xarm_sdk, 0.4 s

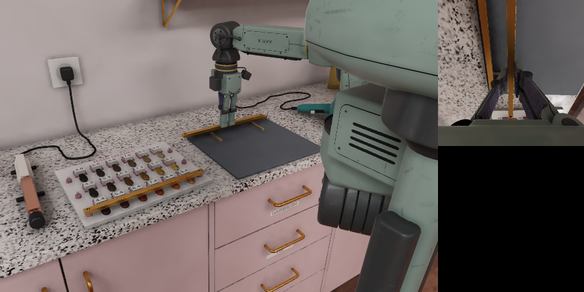R 790 -172 69, 0 0 -100, -100 4 0, 12. Base. Camera 0 416 476, 73 -52 -45, -58 -82 1
arm.set_servo_cartesian([789.8, -171.8, 68.6, 179.9, 0.0, -92.0])
arm.set_gripper_position(86)
base.move(0.0, 0.0, 0.0)

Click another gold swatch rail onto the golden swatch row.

arm.set_servo_cartesian([769.1, -81.2, 72.5, 179.5, 0.0, -91.3])
arm.set_gripper_position(3)
base.move(-0.1, -0.1, 0.0)
